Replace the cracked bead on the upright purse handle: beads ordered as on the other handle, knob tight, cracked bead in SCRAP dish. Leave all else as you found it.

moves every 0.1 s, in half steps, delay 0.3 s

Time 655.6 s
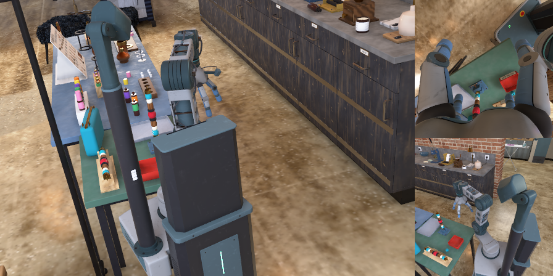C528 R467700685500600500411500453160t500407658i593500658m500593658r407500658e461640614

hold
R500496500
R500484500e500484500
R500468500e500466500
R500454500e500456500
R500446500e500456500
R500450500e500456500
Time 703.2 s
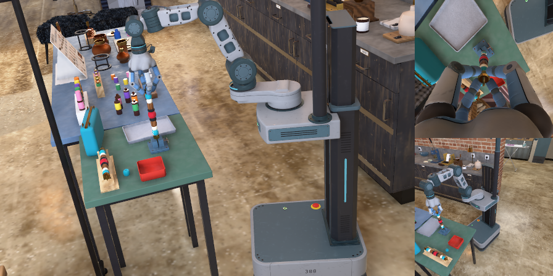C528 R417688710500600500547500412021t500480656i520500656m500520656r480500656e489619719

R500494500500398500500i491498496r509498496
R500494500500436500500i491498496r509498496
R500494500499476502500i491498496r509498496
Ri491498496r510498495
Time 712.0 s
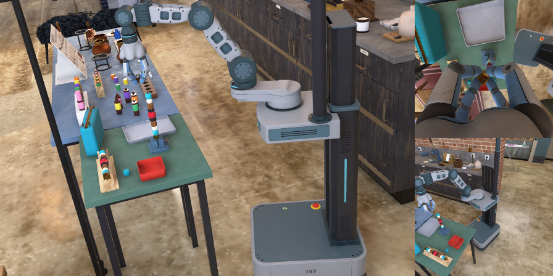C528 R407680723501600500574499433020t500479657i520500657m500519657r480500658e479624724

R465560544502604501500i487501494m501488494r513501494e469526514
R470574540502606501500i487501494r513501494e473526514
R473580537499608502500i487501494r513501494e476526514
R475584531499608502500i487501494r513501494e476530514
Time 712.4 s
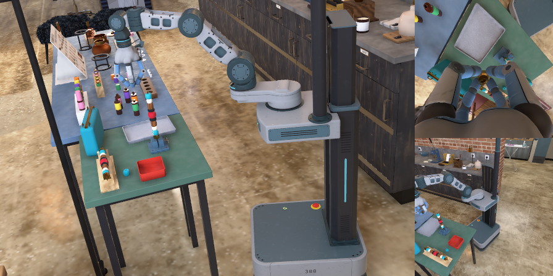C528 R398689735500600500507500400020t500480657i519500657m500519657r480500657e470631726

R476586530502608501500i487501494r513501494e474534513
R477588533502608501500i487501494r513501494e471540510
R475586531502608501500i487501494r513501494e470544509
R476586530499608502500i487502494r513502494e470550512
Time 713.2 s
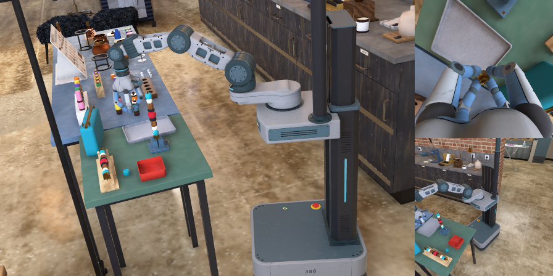C528 R387725749501600500400501495020t500480657i519500657m500519657r480500657e457647732

R494560508500518503500i487502494r513502494
R498552503t500506498i487502494r513502494
R499538502i487502494r513502494
R500518500500500500500i487502494r513502494
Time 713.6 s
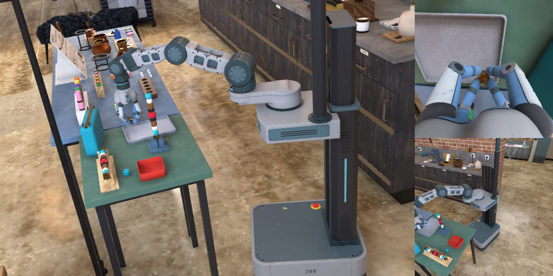C528 R384741754501600500410500544020t500480657i519500657m500519657r480500657e452659734

Rt500505498i488502495m501490496r511502495
R500500500t500504498i490501495m501491496r509501495
R500500500i490501495m501491496r509501495
Ri490501496m501491496r510501496
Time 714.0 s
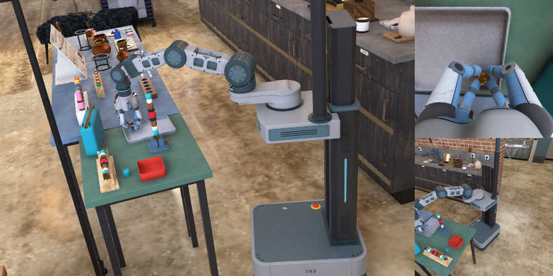C528 R384748754500600500411500545020t500479657i520500657m500519657r480500657e451663735

R500502500i490501496m501491496r510501496
R500506500i490501496m501491496r510501496
R500510500i490501496m501491496r510501496
R500510500i490502495m501491496r510502496
R500510500i490502495m501491496r510502496
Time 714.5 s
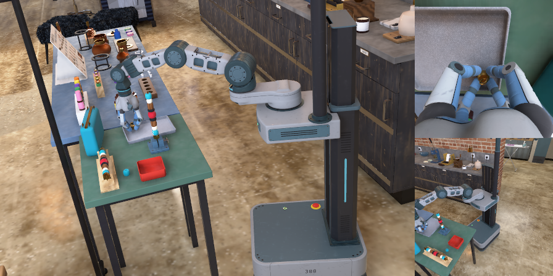C528 R384748754500600500411500545021t500479657i520500658m500519657r480500657e451663735

R500500500i489502495m501490495r511502495
Ri489502495m501490495r511502495
Ri489502495m501490495r511502495
Ri489502495m501490496r511502495
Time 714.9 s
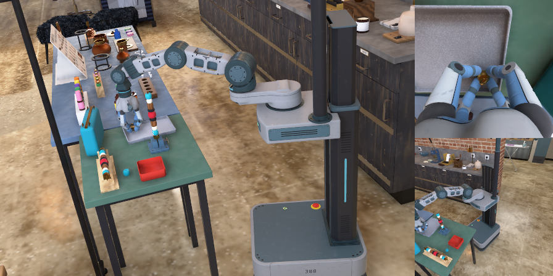C528 R384749754500600500411500545021t500479657i520500657m500519657r480500657e451664735

Ri489502495m501490496r511502495
Ri489502495m501490496r511502495
Rt500503499i494501497m500494497r506501497
R500498500t500501500i499500500m500499500r501500500
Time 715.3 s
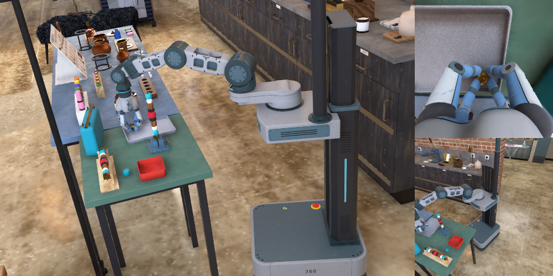C528 R384749754500600500411500545020t500479657i519500657m500519657r480500657e451664735

R500494500t500498500i502500500m500502500r498500500
R500492500t500496500i504500500m500504500r496500500
R503478500t500490499i510500499m500510499r490500499
R507454495499502502500t500482500i519500500m500519500r482500500
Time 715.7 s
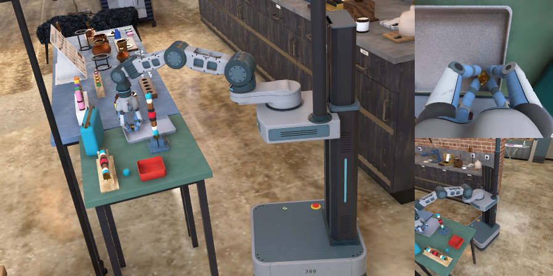C528 R384749754500600500411500545022t500479657i520500658m500520658r479500658e451664735

R519432489498514506500t500486500i516500500m500516500
R541424477494532513500r490500500e555392470
R561422465492546519500i504500500
R570420456488552521500i501500500
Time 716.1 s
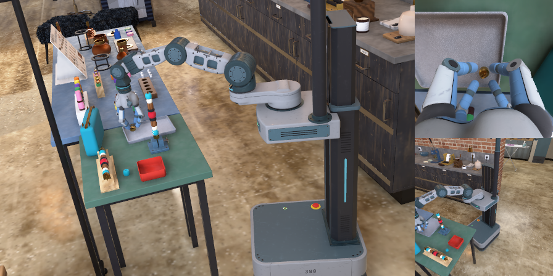C528 R385742753499600500411499546047t500465657i533500658m500532658r467500658e452660735

R573422456485554522500
R575424457481554521500
R575424455479552519500
R575424455477552520500
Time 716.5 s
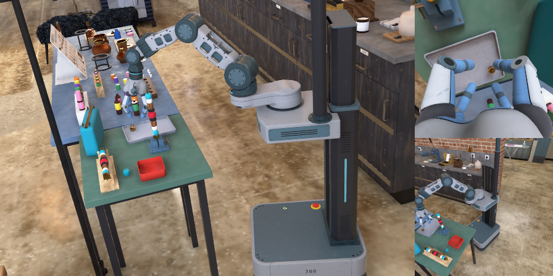C528 R397726746483598496432491573059t500461657i539500658m500539658r461500657e467636727

R571426452473552517500
R571430446471550518500
R569436440469548516500
R565440431466548517500
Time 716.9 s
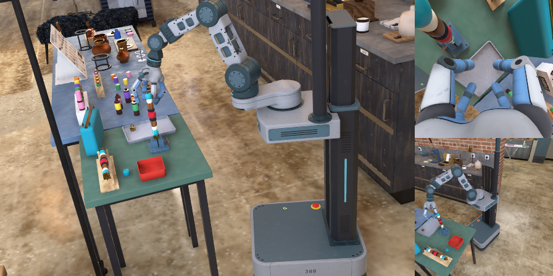C528 R412709736464593492467495594059t500461657i539500658m500539658r461500657e491620716

R556446427463548517500
R540452424458550518500
R508464435455548518500
R460484460458542515500
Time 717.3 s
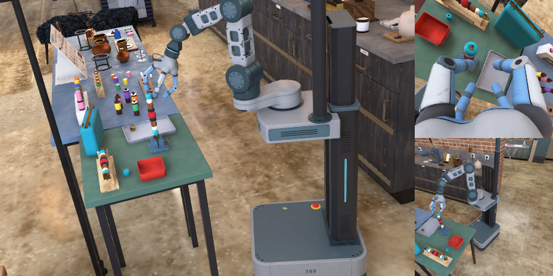C528 R425695722448584488503516599059t500461657i539500658m500539658r461500657e514614701

R430502482467530512500
R433506490482514506500
R455504492
R478500495
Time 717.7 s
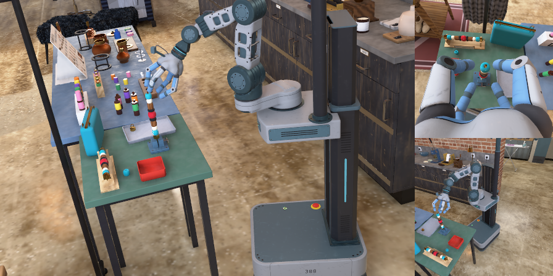C528 R423689710433573484530546584059t500461657i539500658m500539658r461500657e524615690

hold
hold
R502502501t500503500i496500500m500496500r504500500
R499506502t500511500i488500500m500488500r512500500
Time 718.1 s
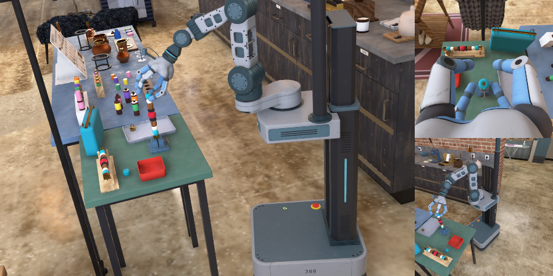C528 R415689709431571483532550580059t500461657i539500658m500539658r461500657e518614695

Rt500511500i488500500m500488500r512500500
Rt500505500i495500500m500496500r504500500
Rt500502499i495500498m500495498r505500498
Rt500504498i492500496m500491496r509500496
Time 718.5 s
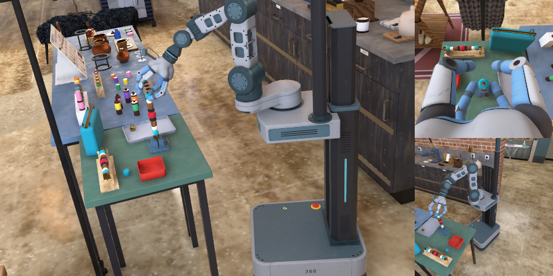C528 R415690709431571483532550580047t500467657i533500658m500533658r467500658e518614695

Rt500506497i489500495m500488495r512500495
hold
Rt500502499i496500498
R502496501i499500500m500490496
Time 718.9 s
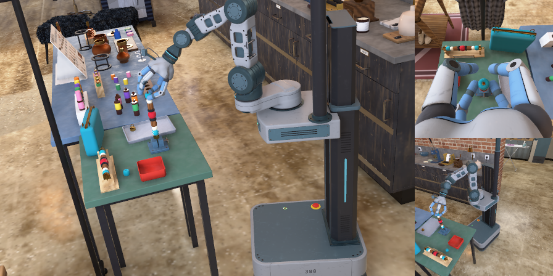C528 R415690709431571483532550580038t500473656i525500655m500529657r471500657e517614695

R502478501
R499456502
R492430507
R483424518
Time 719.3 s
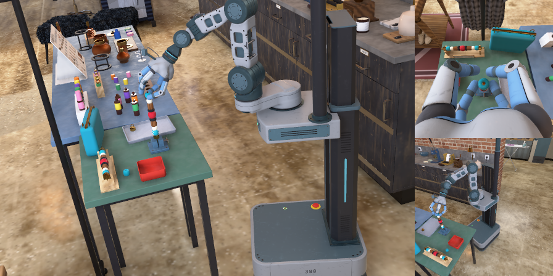C528 R415689709431571483532550580034t500476654i519500653m500529656r471500656e518614695

R460458540500496500500
R441506561500492500500
R435546566500490500500e414508570
R443564559499490502500
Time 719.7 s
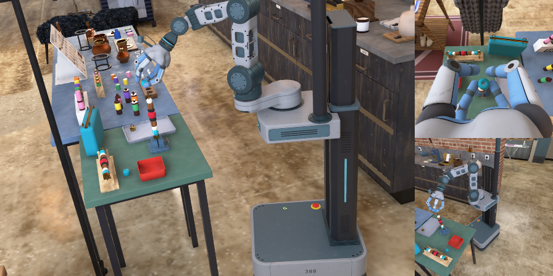C528 R412676712431571483532550581034t500476654i519500653m500529656r471500656e520614695

R457580545499490502500
R467592538500492503500
R475600528500492503500
R478602521502492501500
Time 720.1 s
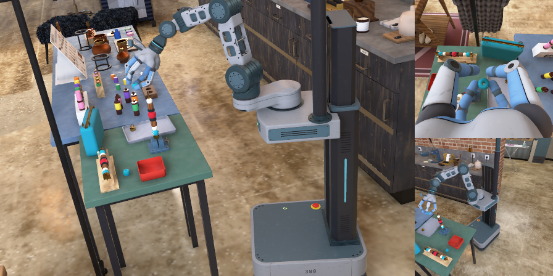C528 R400686724433571478526550583034t500476654i519500653m500529656r471500656e504616708

R479602524500492500500
R480602525500492500500
R480602525502492501500
R480600522502492501500
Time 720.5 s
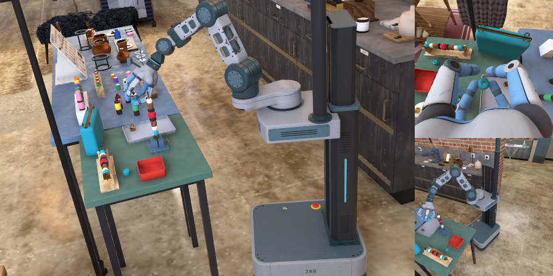C528 R394706730435571474521550584034t500476654i519500653m500529656r471500656e490621721

R482594519500492500500
R489584514500494500500
R494570508
R498558503
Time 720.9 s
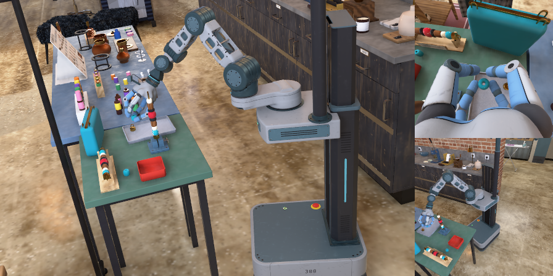C528 R390727735436571470515550585034t500476654i519500653m500528656r471500656e478632733

R499550502
R500542503
R502524501
hold
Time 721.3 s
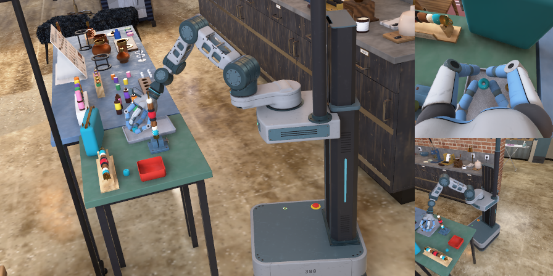C528 R388742736437571468513550586034t500476654i519500653m500528656r471500656e471642740

hold
hold
hold
hold
hold
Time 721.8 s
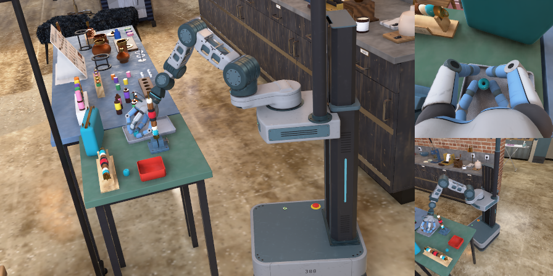C528 R388746736437571468513550586034t500476654i519500653m500528656r471500656e469645742

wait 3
R498498499t500499500i501500500m500491497r509500497
R496498499t500495502i507500502m500497499r503500499
R496496499t500490503i514500504m500505501r496500501
R498494499t500489503i516500504m500508501r493500501
R503484500m500508501r493500501
R510472500r494500500
R532450502500502500500m500502500r498500500e535464482
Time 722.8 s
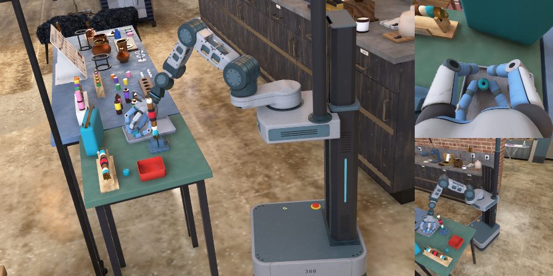C528 R388745736437571469513550586043t500469657i527500656m500531657r469500657e469645741

R553432501500504500500
R572426496500506500500
R582430496500506500500
R585432496500506500500
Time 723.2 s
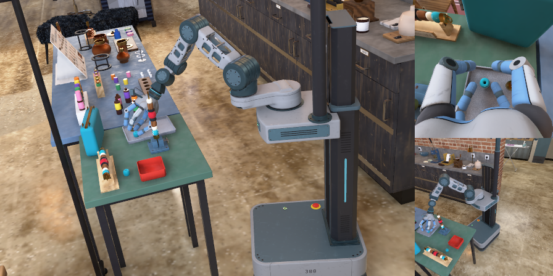C528 R391740737437571469514550586054t500464658i536500657m500537658r463500658e472640739

R587432493500506500500
R587432490498508499500
R584430485498508499500
R575428470498506499500
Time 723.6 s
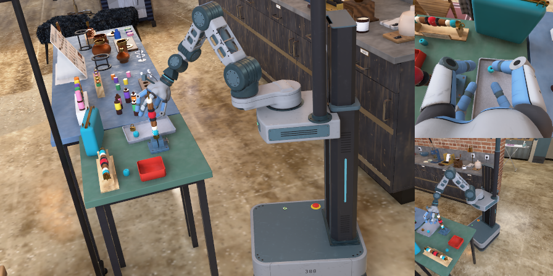C528 R407724736435571473518549585054t500464658i536500658m500537658r463500657e488626732

R566428453498506499500e573478389
R553430437498508499500e568488376
R538434423500508497500
R505446423500508497500
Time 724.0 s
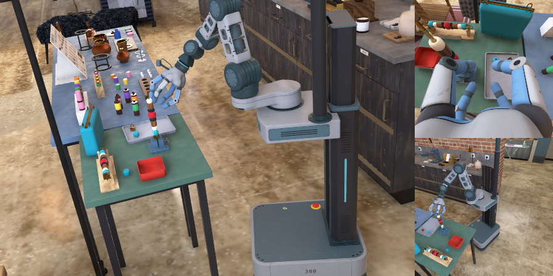C528 R425709733433570477523550584054t500464658i536500658m500537658r464500657e505616716

R472460429498508499500
R441482445500506500500
R425500469500506500500
R430508485
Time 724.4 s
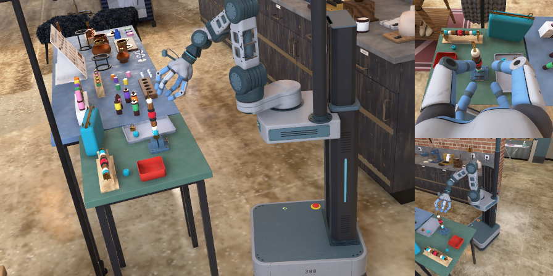C528 R432696718432571481529550582054t500464658i536500658m500537658r464500657e519614692

R447506489
R474500494
hold
hold
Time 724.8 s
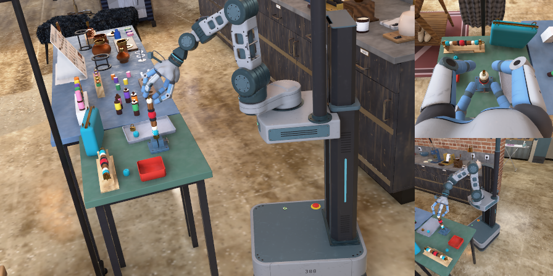C528 R418694710432571483532550580054t500464658i536500658m500537658r464500657e517614693

R500500500
hold
R500502500t500513500i488500500m500488500r512500500
R500504503
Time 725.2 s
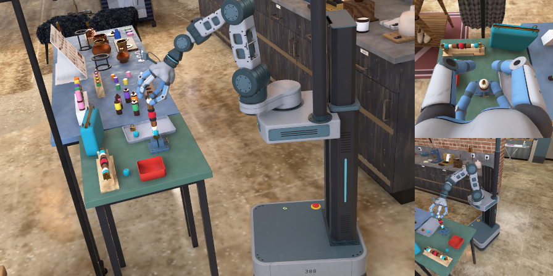C528 R415694709431571483532550580054t500464658i536500658m500537658r464500657e515615694

R500504503i488500500m500488500r512500500
Rt500504498i494500498m500494498r505500498
Rt500504497i493500496m500492496r508500496
Rt500501500i499500500m500496499r504500499
Rm500496500r505500500
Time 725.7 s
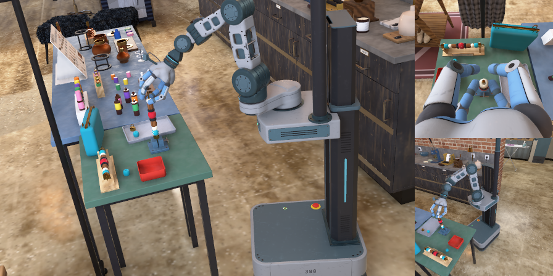C528 R415695709431571483532550580032t500476658i525500658m500527658r473500658e515615694

R500500500m500495500
Rr506500499
Rm500493498r507500498
R498488499m500493498
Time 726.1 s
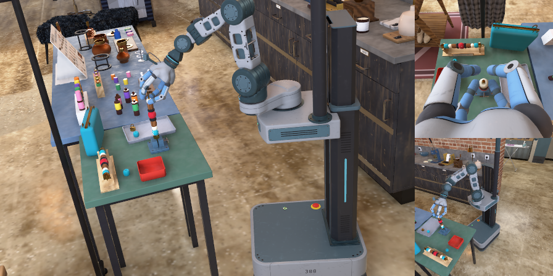C528 R415695709431571483532550580030t500477657i523500657m500527658r473500658e515615694

R498468499m500492498r508500498
R500438500
R499412502m500491497r509500497
R488416518r510500497
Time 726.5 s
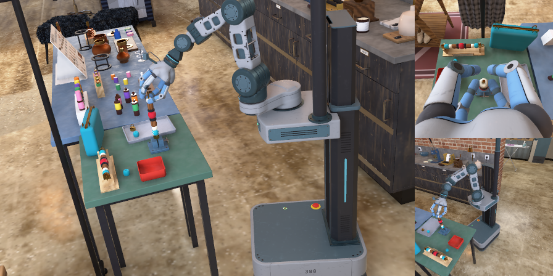C528 R415692709432571483532550580030t500477657i523500657m500526659r474500659e516614693

R473446550500498500500m500491496r510500496
R461484579m500490496r511500496e446506552
R456512590499496502500r511500495e435512566
R459534587m500489495
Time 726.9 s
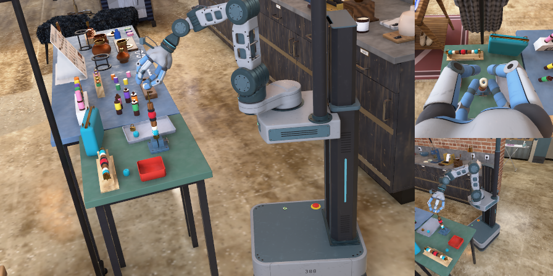C528 R414678712431571483532550581029t500477657i523500657m500526659r474500659e519614692

R460552586500496503500r512500495
R464568574r512500495
R471582559500498500500m500488494r512500494
R477590548500498500500r513500494
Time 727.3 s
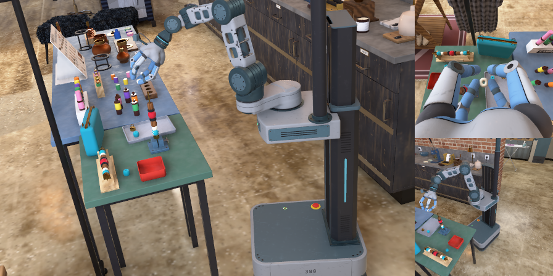C528 R405681730432571482530550581029t500477657i523500657m500525659r475500659e506616705

R481596543502498501500m500487494
R483598540502498501500r513500494
R484600536500496500500
R483600538m500486494r514500494
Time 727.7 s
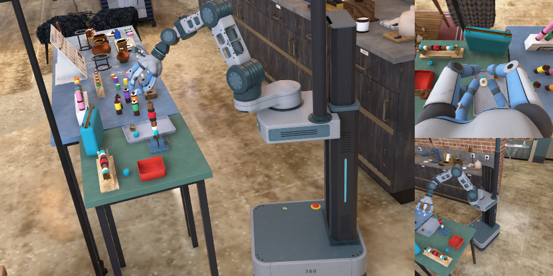C528 R398702744432571480528550582029t500477657i523500657m500525658r475500658e492624723

R482600539502498501500
R484594533502498501500m500485494
R486586527500498500500r515500493
R491576521m500484493e474552536
